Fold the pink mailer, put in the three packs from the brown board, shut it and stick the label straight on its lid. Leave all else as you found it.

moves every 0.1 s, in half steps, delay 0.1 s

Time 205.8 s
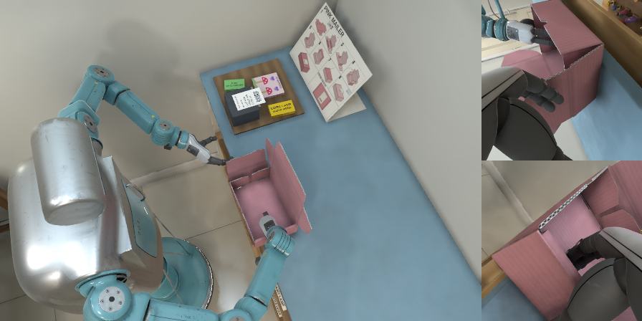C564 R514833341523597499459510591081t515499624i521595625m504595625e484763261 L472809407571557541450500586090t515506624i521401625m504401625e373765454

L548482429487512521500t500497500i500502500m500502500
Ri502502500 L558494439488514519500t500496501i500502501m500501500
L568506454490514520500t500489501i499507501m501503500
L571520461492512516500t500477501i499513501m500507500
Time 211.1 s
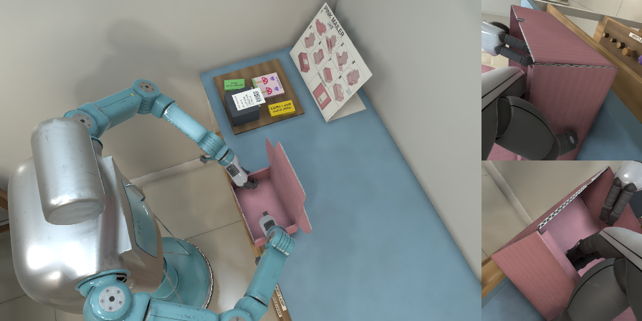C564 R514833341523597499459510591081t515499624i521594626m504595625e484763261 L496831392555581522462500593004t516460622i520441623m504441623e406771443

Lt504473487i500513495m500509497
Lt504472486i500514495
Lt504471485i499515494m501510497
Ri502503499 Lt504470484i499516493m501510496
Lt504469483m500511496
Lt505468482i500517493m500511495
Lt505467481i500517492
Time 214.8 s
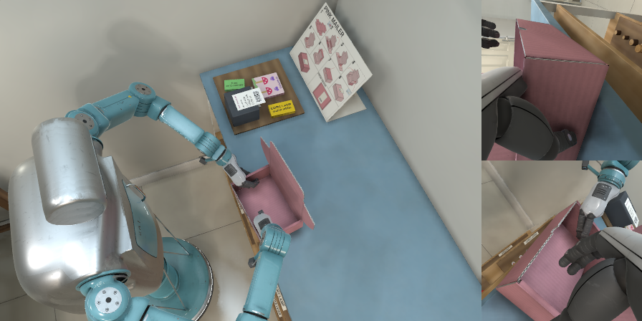C564 R510807333525597496459514590081t515499624i521595625m504595625e485751249 L499831393563576519464507593003t514460622i517442623m504442624e405773442

L571494522t503478490i503514495m500507497e557474486
L576498526500498500500t503476489i502516494m500508497e565468483
L570504523t503472486i500518493m501510496
L554508521t504469483i500520491m501511495
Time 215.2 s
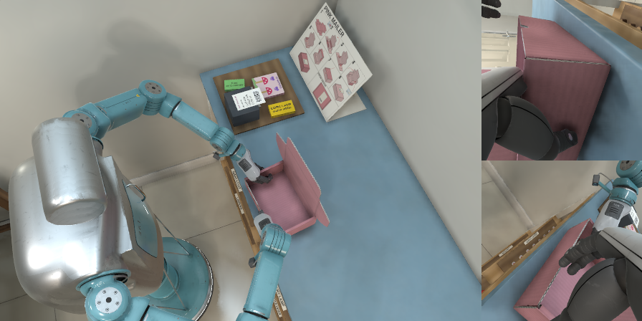C564 R510807333524597496459514590081t515499624i521595625m504595625e485751249 L513830397562576519463507593003t515460623i520442624m504441625e418766439

L537508515501498498500t503474487i500516493m501509496
L518508509t500491497i499505498m500503499
Lt499501500i498499500m499500500
Lt499501500i499498500m499499500
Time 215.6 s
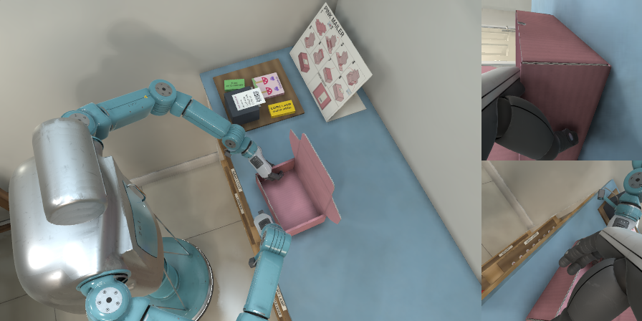C564 R510807333524597496459514590081t515499624i521595625m504595625e485751249 L520832400563575520462507592004t515461623i521442624m504441625e423764436

Lt500501499i499498500m499498499
Lt500501499i499497500m500497499
Lt500507500i499493501m500494500
Lt500512501i500491501m500493501
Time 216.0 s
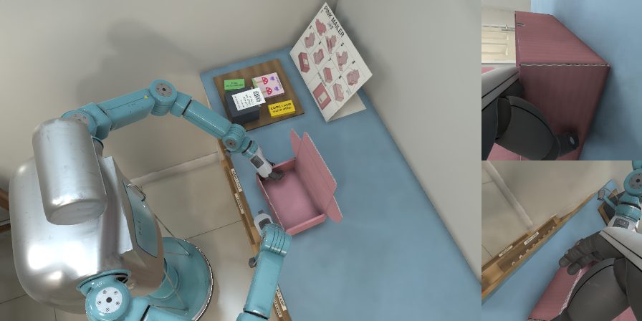C564 R510807333524597496459514590081t515499624i521595625m504595625e485751249 L520832400563575520462507592010t515463623i520438624m503438624e423764436

hold
Li501497500m501497500
L500496500t500504501i501498500m501498500
L494470498t500504500i501498500m501496500
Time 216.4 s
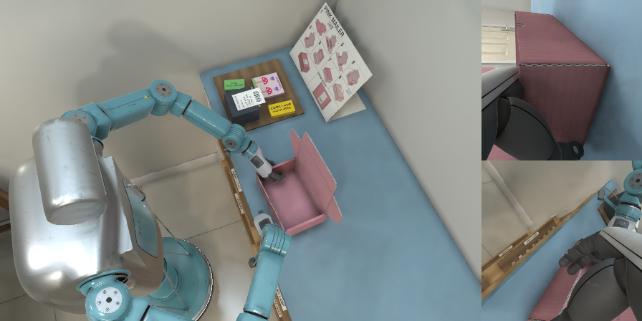C564 R510807333524597496459514590081t515499624i521595625m504595625e485751249 L520832400563575520462507592028t515474624i521431625m504432625e423764436

L489442496t500503500
L481426495t500503500i500498500m500497500
L471424493
L456426491
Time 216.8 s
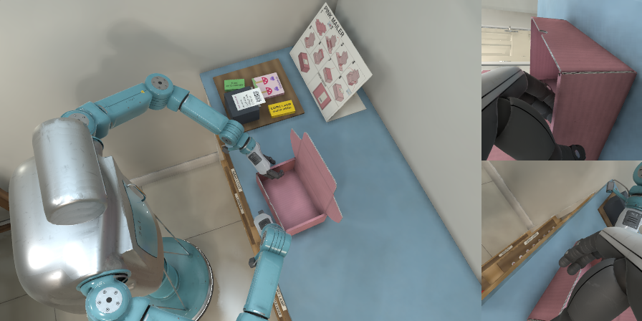C564 R510807333524597496459514590081t515499624i521595625m504595625e485751249 L517819399563575520462507592035t515478624i521428625m504428625e418760443

L448432490
L464458492
L486486497
hold
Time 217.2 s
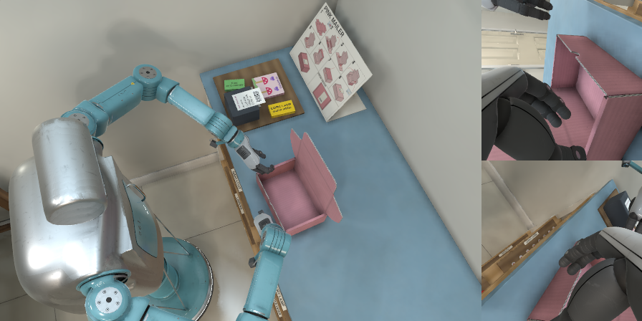C564 R510807333524597496459514590081t515499624i521595625m504595625e485751249 L508808397563575520462507592036t515479624i521428625m504428625e411758448

hold
hold
hold
R498498499
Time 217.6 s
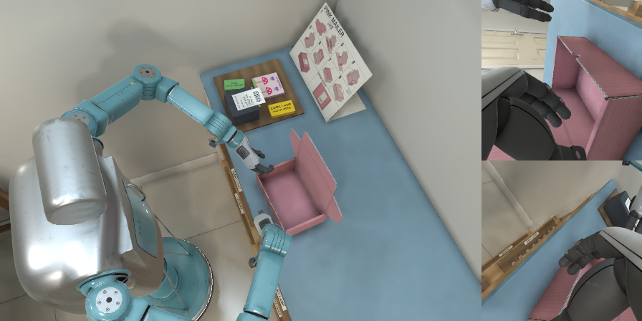C564 R510807333524597496459514590081t515499624i521595625m504595625e485751249 L508808397563575520462507592036t515479624i521428625m504428625e411758448

L499500497
hold
hold
hold
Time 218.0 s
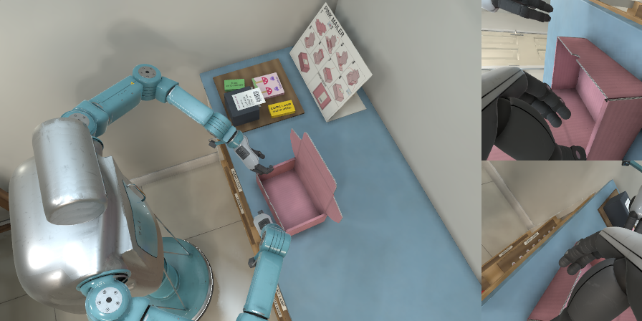C564 R510807333524597496459514590081t515499624i521595625m504595625e485751249 L508808397563575520462507592036t515479624i521428625m504428625e411758448

Lt500502500i500497500
Lt500515502i500481500m500490501
Lt500536497i500461493m500473498
Lt501549487i500453486m500456491
Lt500542482i500461482m500453483
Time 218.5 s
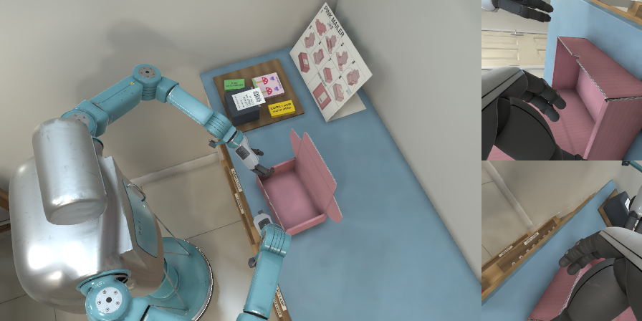C564 R510807333524597496459514590081t515499624i521595625m504595625e485751249 L508808397563575520462507592096t515510623i521393620m504403624e411758448

Lt499526485i500477487
Lt500510491m500484490
Lt500504496m500494496
hold
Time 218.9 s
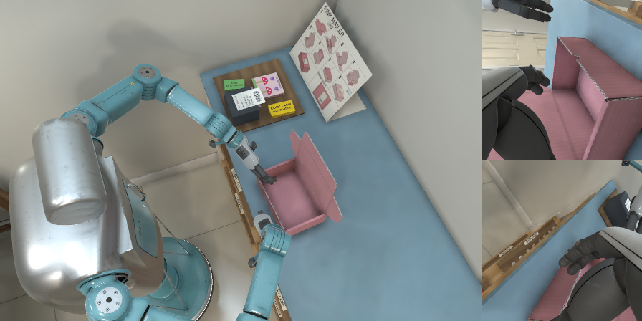C564 R510807333524597496459514590081t515499624i521595625m504595625e485751249 L508808397563575520462507592096t515535608i521370607m504371609e411758448

R501500477t500499500i500501500m500501500 L491496518502498507500t500498501i500502501m500501500
R504502435501500503500 L477488547503496519500t500494504i500504502m500503501
R508504404502498505500t500498500i500502500m500502500 L465482568507496526500t500497503i500502502m500502502
R508504393502498505500 L461480573506498528500t500493505i500506504m500503502
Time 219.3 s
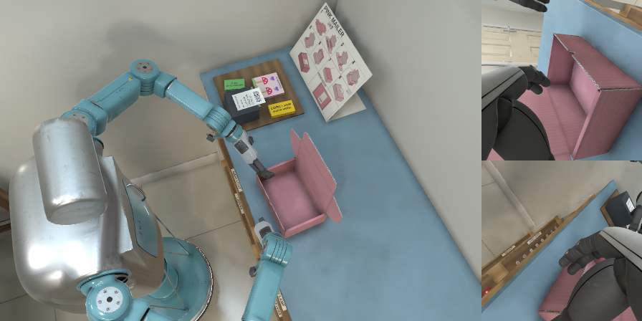C564 R511807321523597497459513590084t515497624i521596625m504596625e482750239 L504806405554581523460500592096t515532610i521373609m504372609e409752451

R505502395500498504500t500498500i500502500m500502500 L460482574503500529500t500501499i500500501m500500501
R503502394m500502500 L460482574499502530500t500498502
R499500394t500498500i500502500m500502500 L458480574496504526500t500495503i500504502m500503501
R497496393500500500500m500502500 L456476573493506523500t500501500i500502502m500502502e473476515
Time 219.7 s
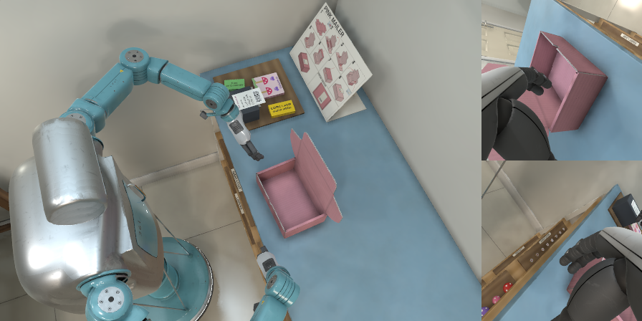C564 R511807299521598498458511590088t515495624i521599625m504598625e472747224 L494802421537590523462492592096t515529612i521375611m504373611e403745455

R494494395t501498500i500502500m500502500 L454476574492508520500t500499502i500504504m500504504e473480513
R494492396499502497500i500501500 L454476574489508517500t500500501m500503504e470486512
R494490396t500498500i500501500m500502500 L454478574484508513500i500505504m500504504
R492488396497502497500t500499500 L452478573482508508500t500498501i500506504m500505504
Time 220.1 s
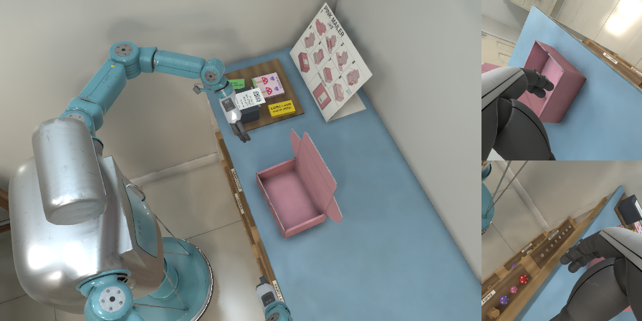C564 R510805276523597497459512590092t515493624i521600625m504600625e460741212 L484797436527596513469496595096t515528614i521379615m504377615e396742458

R491490419497502497500 L463482556486508503500t500498501m500505504
R494494461 L483492528t500498501m500505503
L497500507t500497502
Lt500497502
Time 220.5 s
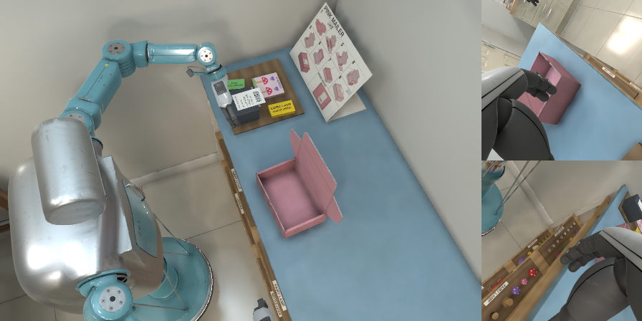C564 R509804265524597496460514590093t515492624i521601625m504601625e454737207 L479795444526596505472502596096t515525616i521384618m504383619e393742459

Lt500495502i500505502m500503501
Lt500489504i500509504m500505502
Lt500500501i500499500m500499500
Lt500503499 B507503500
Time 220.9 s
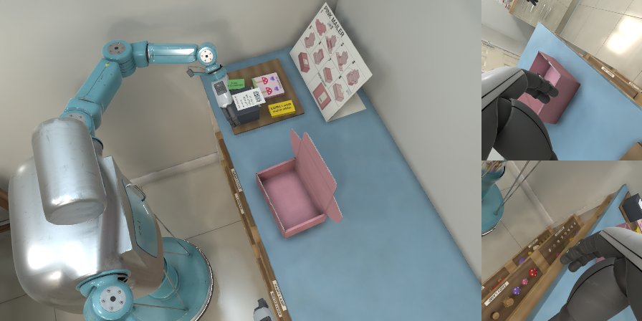C564 R509804265524597496460514590093t515492624i521601625m504601625e454737207 L479795444526596506472502596096t515517619i521389620m504386620e393742459

Lm500497499 B518510500
Li500498499 B530516500
B540521500
B548525500
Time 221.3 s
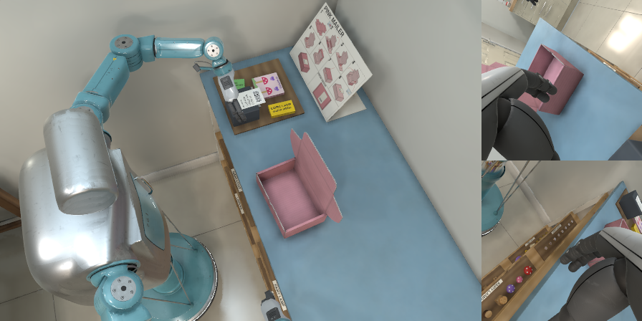C564 R518804275524597496460514590093t515492624i521601625m504601625e464737217 L488795453526596506472502596096t515523617i521384618m504383619e402742469

B552528500
B552528501
B549527501
B544523500
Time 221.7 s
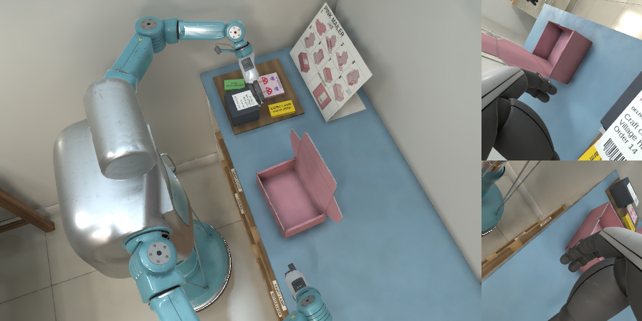C564 R536804295524597496459514590093t515492624i521601625m504601625e481737236 L505795473525597506472502596096t515523617i521384618m504383619e420742488

B536519500
B524513500
B512506500
R495498496501500498500
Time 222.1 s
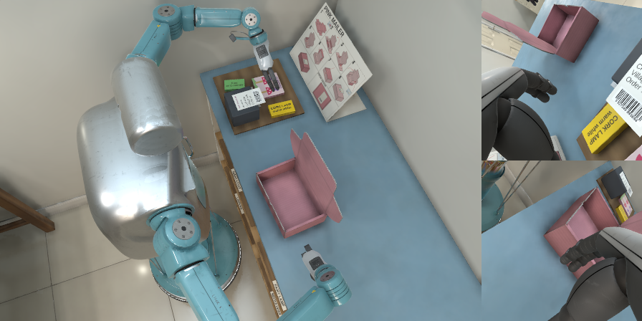C564 R545804305524597496459514590093t515492624i521601625m504601625e490737246 L515796483525597506472502596096t515523617i521384618m504383619e429742497

hold
hold
hold
hold
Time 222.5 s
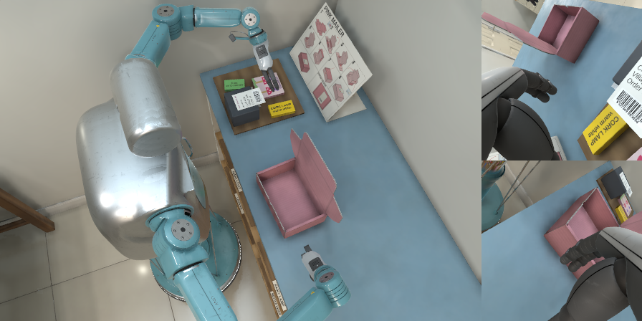C564 R545804304525597496460514590093t515492624i521601625m504601625e490737245 L514795482526596506472502596096t515523617i521384618m504383619e429742497

hold
hold
E509509
E528528
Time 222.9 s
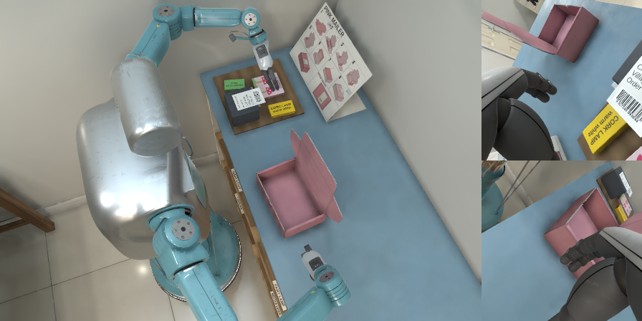C564 R545804304525597496460514590093t515492624i521601625m504601625e490737246 L514795482526596506472502596096t515523617i521384618m504383619e429742497

E546547
E550551
E535536
hold
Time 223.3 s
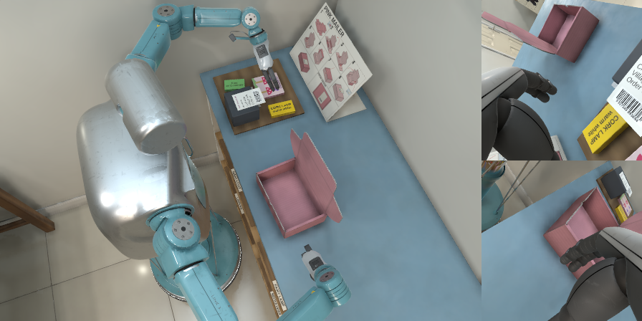C564 R545804304525597496460514590093t515492624i521601625m504601625e490737246 L514795482526596506472502596096t515523617i521384618m504383619e429742497

hold
hold
hold
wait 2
L505534518499500502500
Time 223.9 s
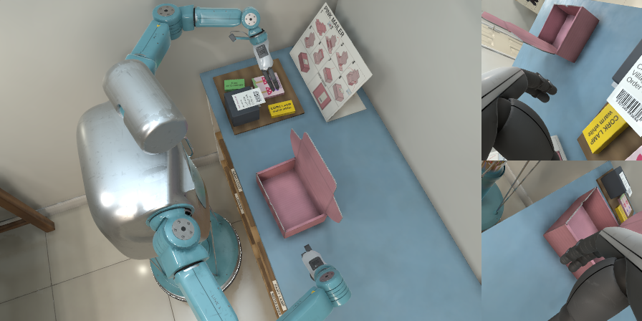C564 R545804304525597496460514590093t515492624i521601625m504601625e490737246 L514795482526596506472502596096t515523617i521384618m504383619e429742497

L511568537501500503500
L510582546501502503500
L505580547
L495578547501498498500
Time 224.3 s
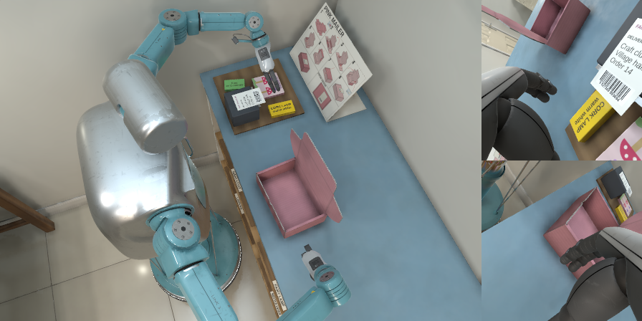C564 R545804304525597496460514590093t515492624i521601625m504601625e490737246 L516809490524597505473502596096t515523617i521384618m504383619e435749494

L489572545
L491546530501498498500
hold
hold
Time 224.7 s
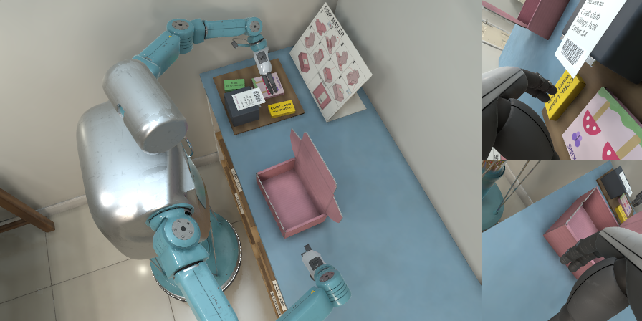C564 R545804304525597496460514590093t515492624i521601625m504601625e490737246 L514821497525597505472502596096t515523617i521384618m504383619e437754492

hold
hold
hold
L500536500
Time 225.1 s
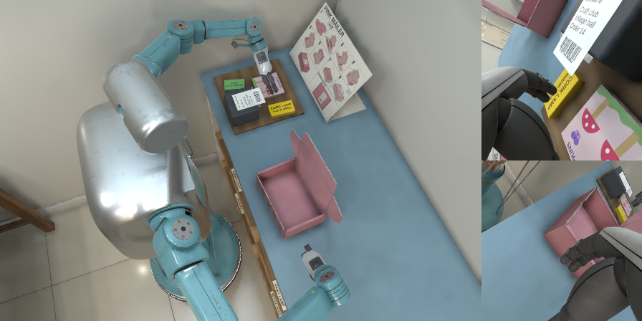C564 R545804304525597496460514590093t515492624i521601625m504601625e490737246 L514821497525597506472502596096t515523617i521384618m504383619e437753492

L497568501
L498570499e523528480
L500548500e520518485
L500524500e511510491
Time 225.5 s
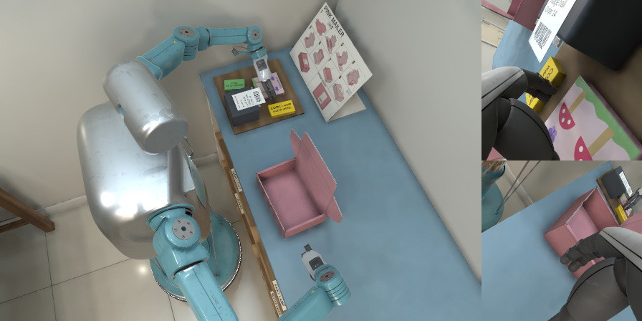C564 R545804304525597496460514590093t515492624i521601625m504601625e490738246 L514833497525597506472502596096t515523617i521384618m504383619e442759488

hold
hold
Lt500498501i500504502m500503502
Lt500492505i500510506m500509505
Lt500489506i500513506m500512505
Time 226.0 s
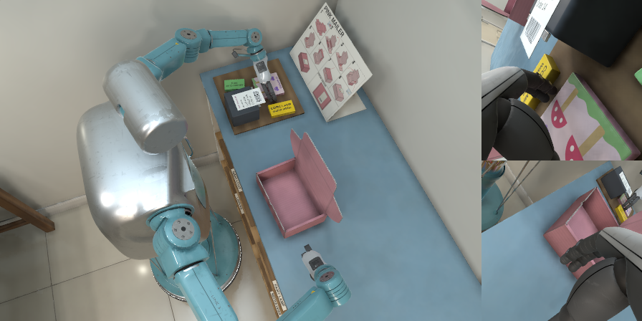C564 R545804304525597496460514590093t515492624i521601625m504601625e490737246 L514834497525597506472502596096t515522617i521385619m504385620e442760487

L500500500t500490505i500512505m500512504
Lt500490502i500510503m500504501
Lt501473504i499518505m500507501
Lt501457503i499529505m500513501
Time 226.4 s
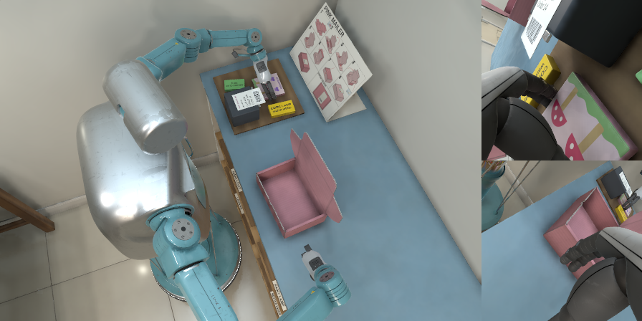C564 R545804304525597496460514590093t515492624i521601625m504601625e490737246 L514834497525597506472502596096t515516621i521393623m504394624e442760488

Lt501457502i499531505m500514501
Lt502457502i499534505m500517502
hold
hold
L508476503
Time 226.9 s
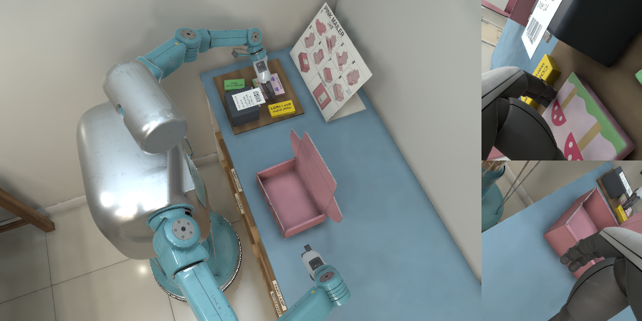C564 R545804304525597496460514590093t515492624i521601625m504601625e490737246 L514834497525597506472502596096t515512622i521394624m504395625e442759488

L514446505
L520414506t501467502i500527505m500513501
L521396502t500476503i500522505m500511501
L512392479494506506500t500485502i500516504m500508501
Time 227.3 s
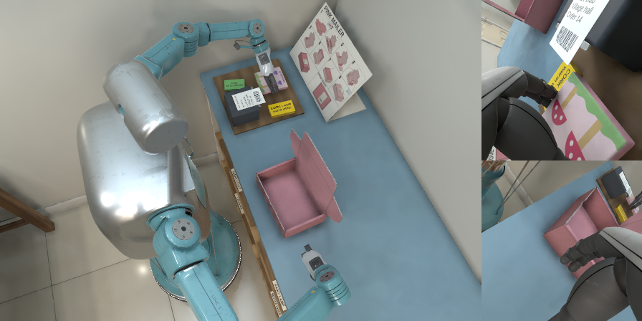C564 R545804304525597496460514590093t515492624i521601625m504601625e490737246 L518818498525597506472501596096t516511623i521393623m504394625e441752491

L498398450487512513500t499486502e497454512
L489416423485516519500t499481503i499520505m500510501e504462508
L483436404489520524500t499479503i499522505m500511501e511472502
L476462389497524529500t499478503i499523505e517480497
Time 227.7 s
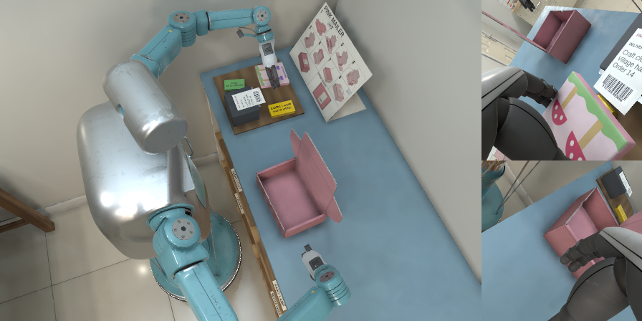C564 R545804304525597496460514590093t515492624i521601625m504601625e490737246 L515800483513599496482507598096t516512623i521393623m504394625e441744493

L471480382505526532500
L469490378510526531500i500522505
L473494376515524527500
L479498375517518518500
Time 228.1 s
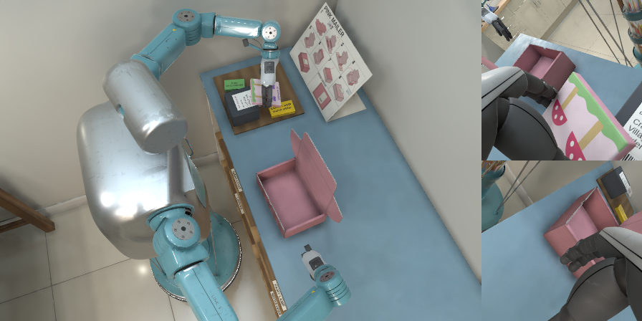C564 R545804304525597496460514590093t515492624i521601625m504601625e490737246 L509796457491600503500497600096t516512623i521393624m504395625e447742490

L484502373518514510500t499479503i499521505m500510501e543490476
L490504372516508501500e545492473
L494508373514504497500e550496466
L500514375510500492500e551502460
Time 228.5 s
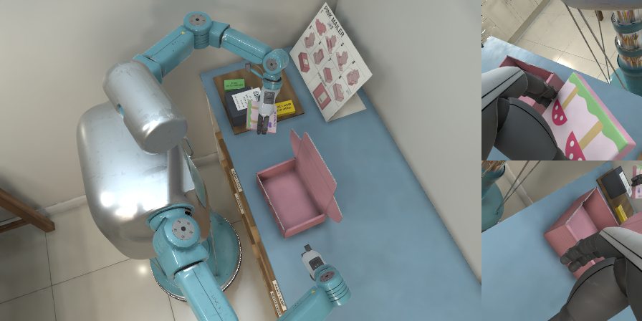C564 R545804304525597496460514590093t515492624i521601625m504601625e490737246 L506798431488598517507484598096t516512623i521393624m504395625e457741484

L506518376507496486500t498480503i500521505e552504455
L512524378501490481500e544512457
L519528380497484479500t499481503m500509501e541516453
L526528383493480478500e542518449
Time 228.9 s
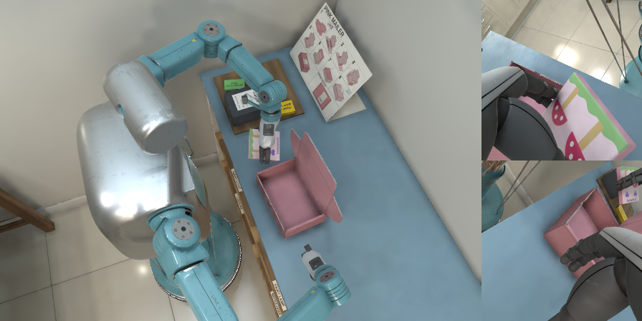C564 R545804304525597496460514590093t515492624i521601625m504601625e490737246 L509802405499598520498480598096t515512623i522393624m505395625e468743474

L535526384490476476500
L550524391486472474500
L564520401483468472500
L576520416483466472500
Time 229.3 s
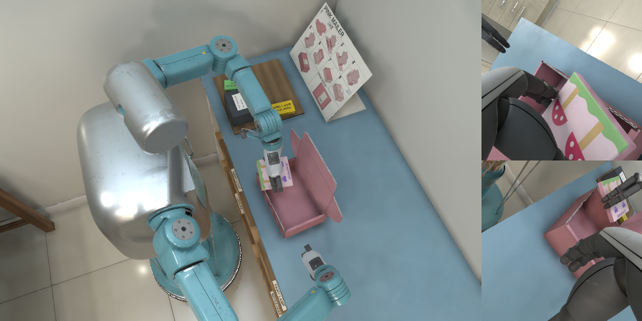C564 R545804304525597496460514590093t515492624i521601625m504601625e490737246 L519808381513598513476490597096t515512623i522393624m505395625e476748461

L578524434485468473500
L553554464489478481500
L524586490
L505602503
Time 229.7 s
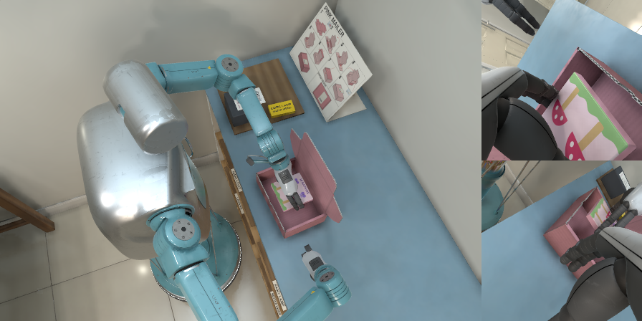C564 R545804304525597496460514590093t515492624i521601625m504601625e490737246 L530818371524597508461502592096t515512623i522393624m505395625e477758452

L501598506e486546481
L502574504t501481503i498520505
L502548501t501487503i499515504m500507501
L499524502t500495501i500505501m500502500
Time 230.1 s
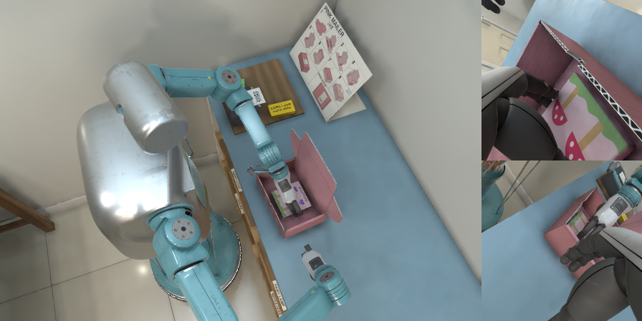C564 R545804304525597496460514590093t515492624i521601625m504601625e490737246 L530834371524597508461502592096t515513623i521393624m505395625e475766448

Lt499500500i501500500m500499500
Lt499500500i501498499m500498500
Lt499502499i500499499m500499499
Lt500501500i500499499m500498499
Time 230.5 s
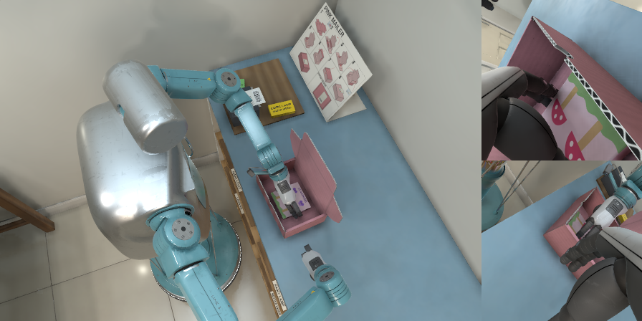C564 R545804304525597496460514590093t515492624i521601625m504601625e490737246 L530835372524597509461502592096t515515622i522390622m505392625e475766448

Lt500504499i500495497m500495497
Lt501511494i500489492m500489493
Lt500511493i500492494m500492495
Lt500506496i499496498m500496498
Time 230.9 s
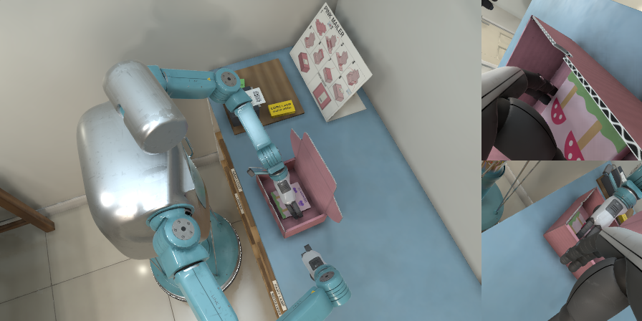C564 R545804304525597496460514590093t515492624i521601625m504601625e490737246 L530835372524597509461502592096t515524617i522382616m505383619e474767448

Lt500499500i499502502
Lt502497501
Lt500497501
hold
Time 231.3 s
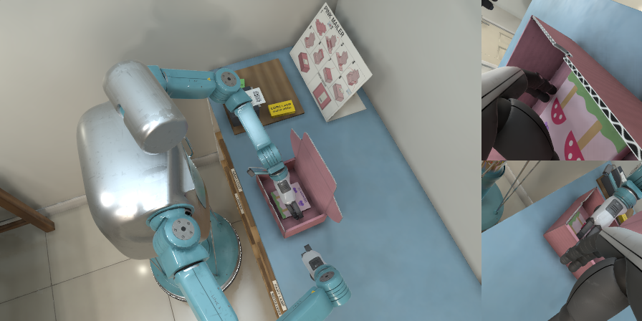C564 R545804304525597496460514590093t515492624i521601625m504601625e490737246 L530835372524597508461502592096t515522617i521384618m505383620e474767448

Lt501499500
Lt501500500
hold
L500494500t499500500
L500468500
L500434500
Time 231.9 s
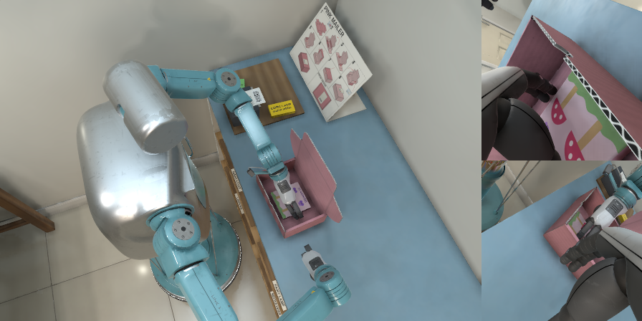C564 R545804304525597496460514590093t515492624i521601625m504601625e490737246 L530834372524597508461502592096t516522617i521384618m505383620e475765449

L500406500
L498396506502500501500t500498501i500504502m500504502
L483414532506506509500t500497502m500503501
L469442564509514516500t500487504i500509503m500506501
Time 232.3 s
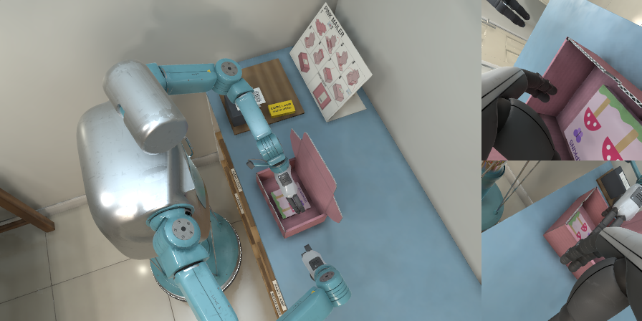C564 R545804304525597496460514590093t515492624i521601625m504601625e490737246 L530815373524597509461501592096t515521618i521386619m505385621e477755455

L463464594509516518500t500497502i500504502m500504502e479446568
L465476612510514521500t500497503i500502502m500504503
L467484617507514522500t500498503
L468488619503516521500t500494503i500504503m499504503
